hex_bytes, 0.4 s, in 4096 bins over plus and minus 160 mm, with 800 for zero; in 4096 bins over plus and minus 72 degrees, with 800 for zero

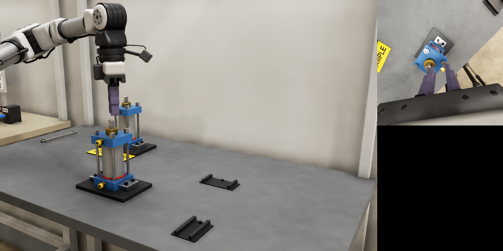R -187 205 953, 0 100 -1, 31 -1 -95, 22. Base. Camera 430, 0 25 97, 100 0 0

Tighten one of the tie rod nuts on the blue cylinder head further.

8E27547F3801804473CB9800800800
